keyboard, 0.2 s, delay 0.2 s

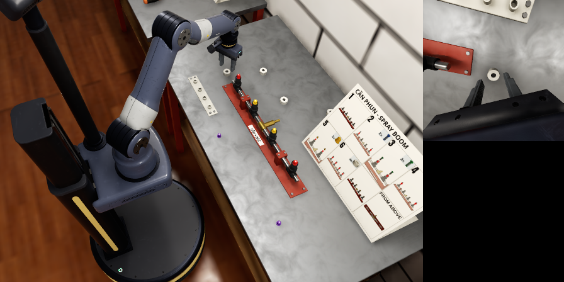R 66 1079 1079, 0 100 0, -80 1 60, 46. Base. Camera 1130, 0 84 54, 100 0 0

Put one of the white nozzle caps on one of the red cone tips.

> a1 f20 s1
